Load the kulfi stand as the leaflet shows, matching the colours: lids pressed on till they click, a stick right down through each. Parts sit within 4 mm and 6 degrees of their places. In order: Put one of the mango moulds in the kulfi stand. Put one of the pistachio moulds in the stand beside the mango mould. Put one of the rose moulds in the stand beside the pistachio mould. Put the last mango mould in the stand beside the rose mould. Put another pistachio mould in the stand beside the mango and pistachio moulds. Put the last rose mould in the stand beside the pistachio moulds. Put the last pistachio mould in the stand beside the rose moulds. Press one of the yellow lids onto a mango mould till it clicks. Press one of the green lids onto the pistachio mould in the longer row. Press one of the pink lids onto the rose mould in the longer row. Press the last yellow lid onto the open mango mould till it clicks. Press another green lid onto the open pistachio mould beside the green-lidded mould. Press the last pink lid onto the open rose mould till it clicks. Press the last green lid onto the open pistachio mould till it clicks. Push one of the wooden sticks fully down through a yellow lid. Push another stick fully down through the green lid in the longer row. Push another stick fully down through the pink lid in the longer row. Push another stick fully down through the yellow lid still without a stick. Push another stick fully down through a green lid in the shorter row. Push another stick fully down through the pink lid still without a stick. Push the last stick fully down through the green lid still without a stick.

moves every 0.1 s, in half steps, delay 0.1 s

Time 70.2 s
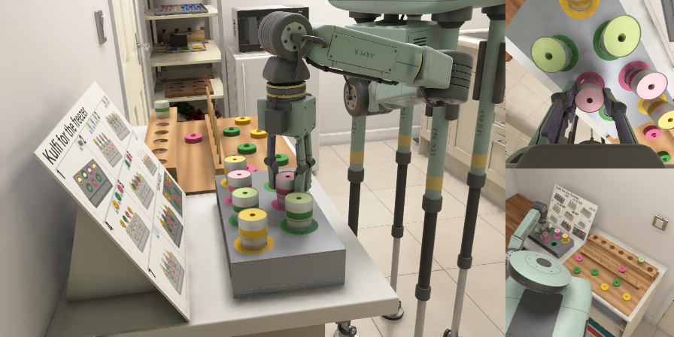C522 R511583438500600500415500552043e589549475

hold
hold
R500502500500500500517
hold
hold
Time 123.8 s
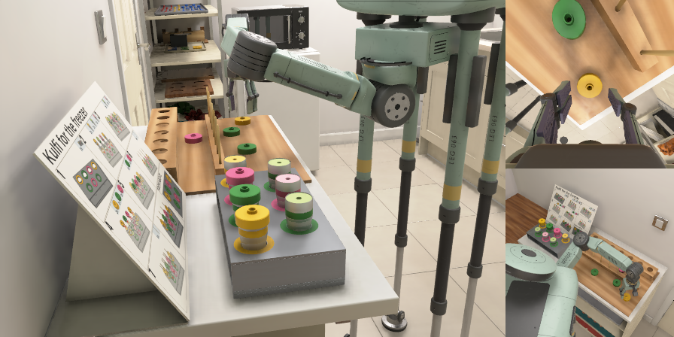C522 R487594614500600500415500552063e497541524

R500538500
R500532500
R500520500500500500477
R500512500
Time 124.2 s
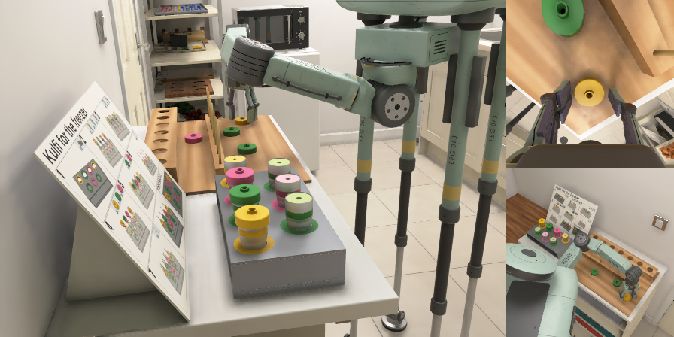C522 R487601614500600500415500552063e496545524

R500506500
hold
hold
hold
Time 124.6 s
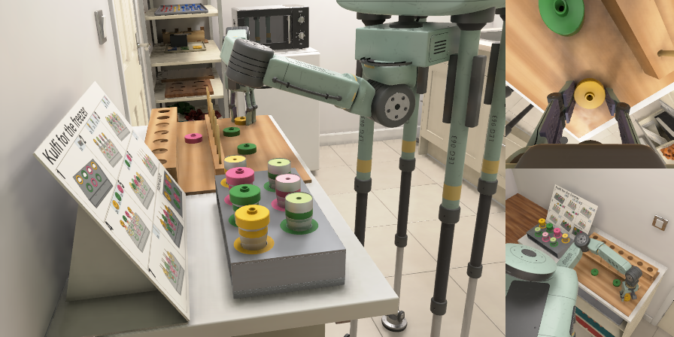C522 R487602614500600500415500552050e496545524

hold
hold
R500488500
R500476497
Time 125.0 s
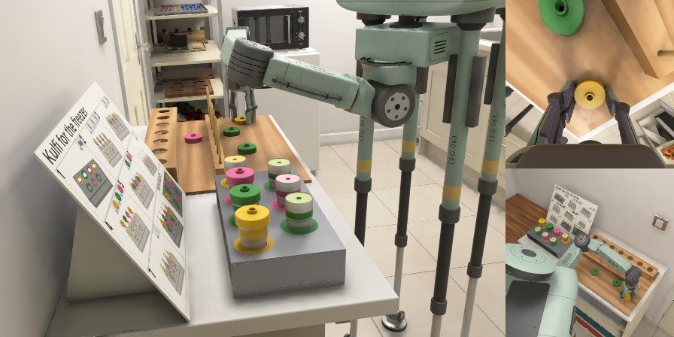C522 R487602614500600500415500552050e496545524

R503476483
R508482465
R511482441
R514480421
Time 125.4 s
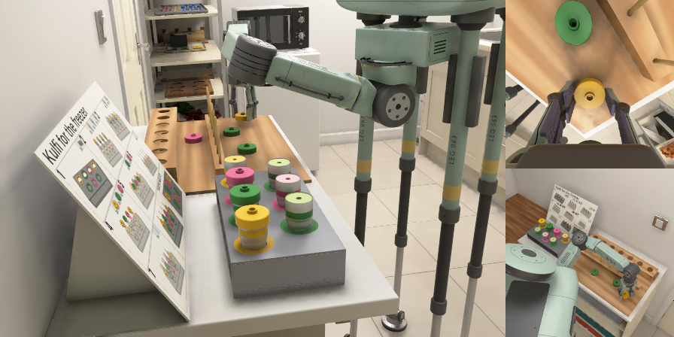C522 R488597609500600500415499552050e498543520

R519478406
R522476397
R522476395
R521476393
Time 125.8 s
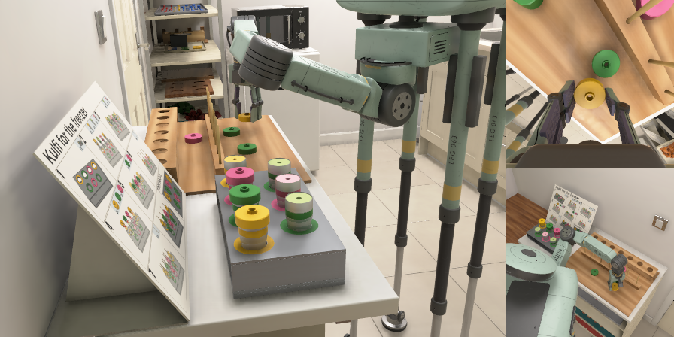C522 R492593588499600501415499552050e505542502

R519478395
R519478395
R517478392
R514478392
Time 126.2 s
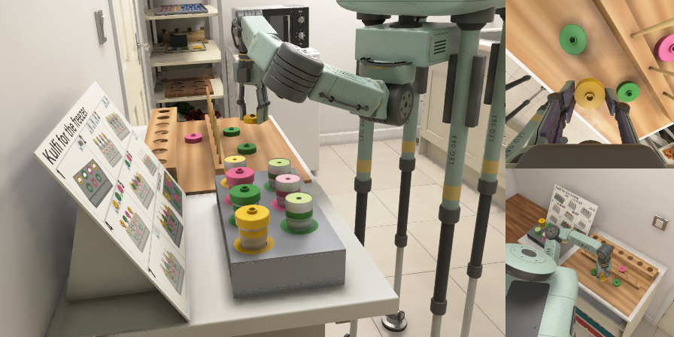C522 R496588566499600501415499552050e518544482

R510478390e582510432
R505478391e593496438
R502478391e601486447
R500476391e596488457
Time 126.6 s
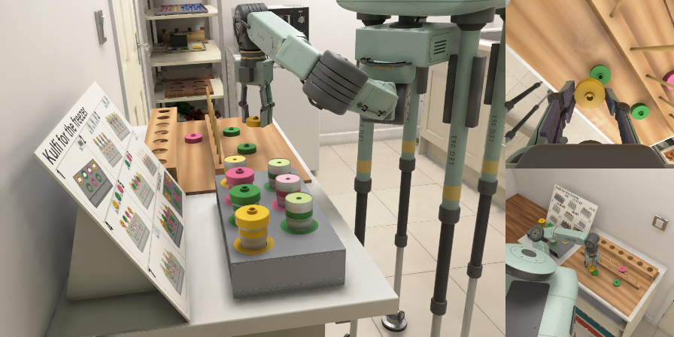C522 R498583543499600501415499552050e536547466

R497476391e596486465
R493476389e589486475
R488478391e573494481
R485478393e567484490
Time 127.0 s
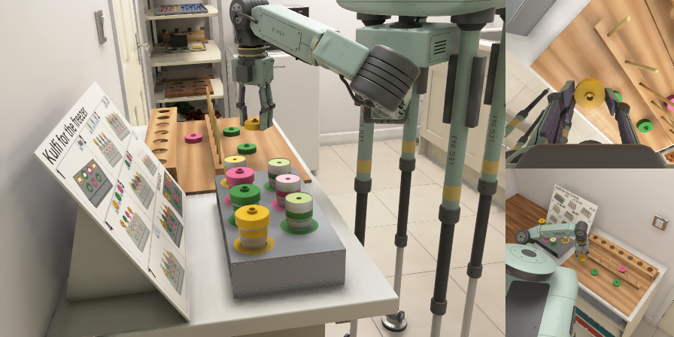C522 R497578519500600501415499552050e556544458

R483478393e555486495
R481478395e540496496
R478480395e535484503
R477480396e527478505
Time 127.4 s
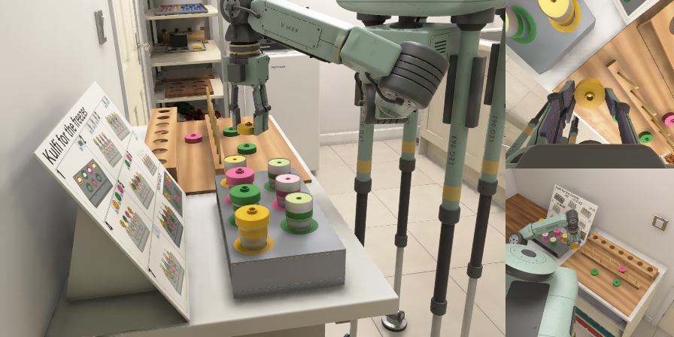C522 R493573497500600501415500552050e568543456

R478478397
R477482399
R481486412
R484490427
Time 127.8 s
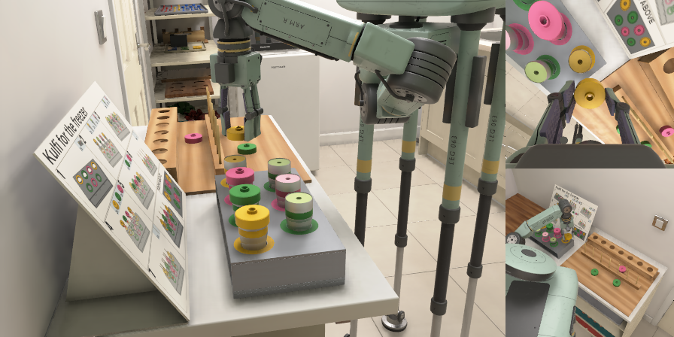C522 R489569475500600501415500552050e571541457

R489496450
R491502467
R495514486
R497524497
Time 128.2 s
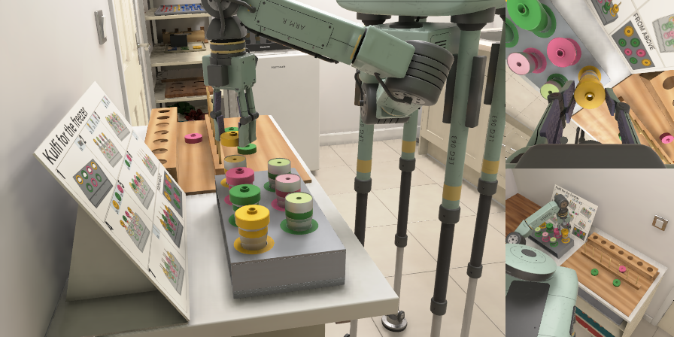C522 R487569465500600500415500552050e570542456

R499522501e507502499
R500514500e508490503
R500506500e506490503
hold
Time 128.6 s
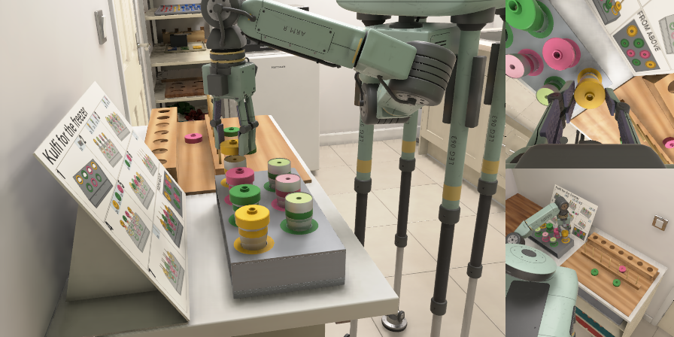C522 R487573465500600499415500552050e571542456

hold
hold
R501510501
R503522500
R503528500
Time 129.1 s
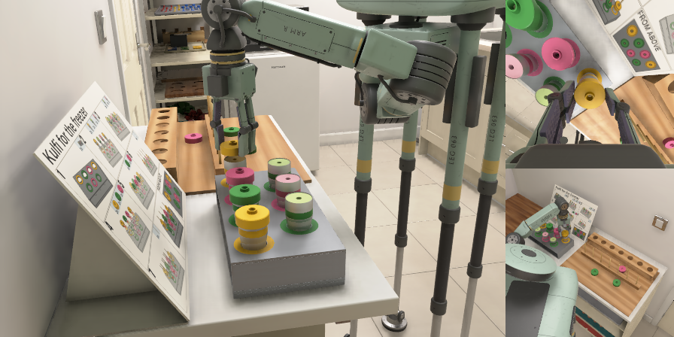C522 R487573465500600500415500552050e572542456

R500526500
R499524501
R500522500
R500520500
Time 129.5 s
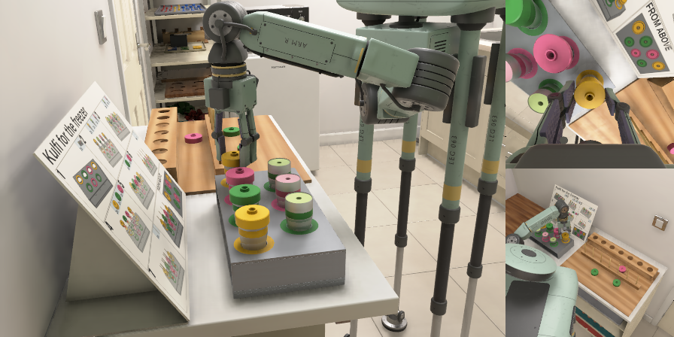C522 R487579465500600500415500552050e573545455

R499526499
R499528499
R499522499
R500510500
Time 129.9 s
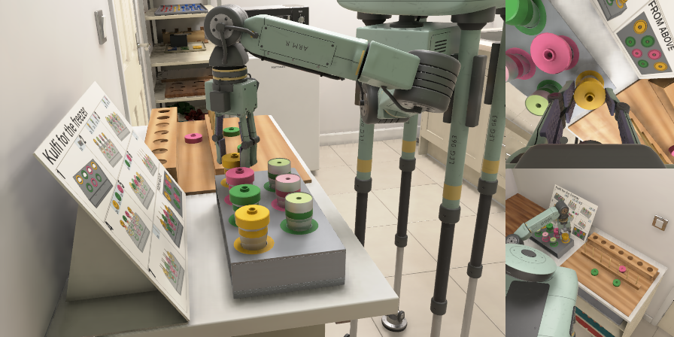C522 R487580465499600499415500552050e573546455

R500498500
R500492500
R500486500
R500486500
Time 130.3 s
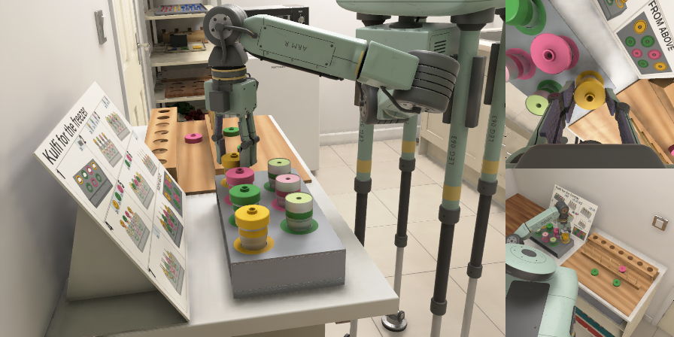C522 R487580465500600500415500552050e573546455

hold
hold
R500498500
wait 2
R500508500
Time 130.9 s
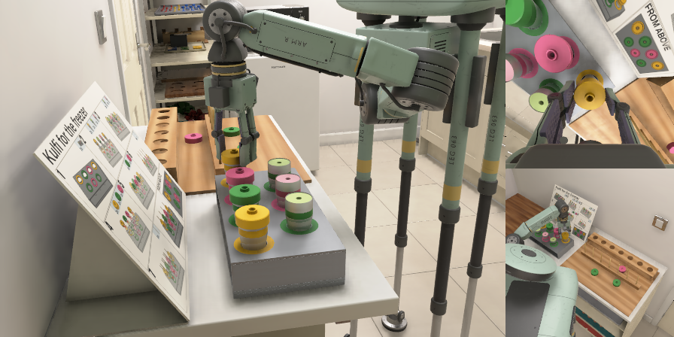C522 R487578465500600500415500552050e573545455

R500514500
R500512500
R500504500500500500513
hold
